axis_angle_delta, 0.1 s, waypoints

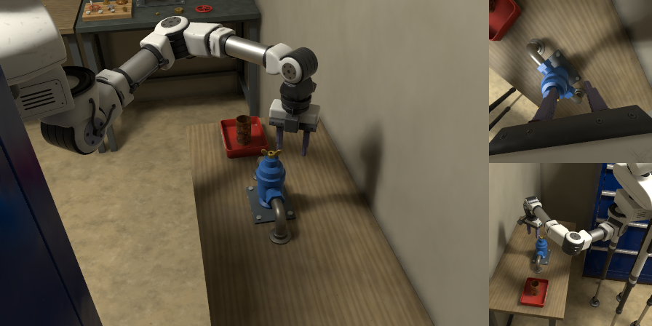R 696 -166 986, -1 0 -100, 68 -73 -1, 50. Base. Camera 146 -868 1662, 39 67 -63, 86 -52 -1

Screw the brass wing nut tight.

position: -2.7 -2.1 0.0; rotation: -0.13 -0.18 0.97 2.3; gripper: 5.0
base: 0.1 -0.1 0.0
